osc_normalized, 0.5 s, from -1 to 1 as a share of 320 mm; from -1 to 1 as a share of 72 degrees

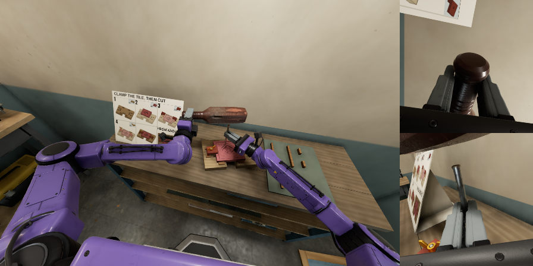R 603 -64 148, 60 80 2, 80 -60 0, 7. L 583 117 269, 100 -1 -2, 2 0 100, 34. Base. Camera 130 11 649, 67 10 -73, 14 -99 0

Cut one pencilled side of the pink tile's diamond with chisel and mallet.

[-0.019, 0.012, 0.019, 0.000, 0.000, 0.000, 0.99, -0.027, -0.021, 0.645, -0.178, -0.036, -0.005, 0.48, 0.000, 0.000, 0.000]
